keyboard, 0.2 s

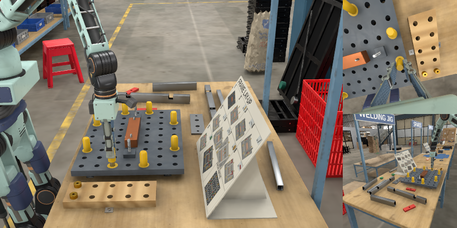R -200 603 1048, 0 100 0, 1 0 -100, 23. Base. Camera 1523, -1 42 91, 100 2 0

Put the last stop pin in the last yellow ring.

> f5 x11
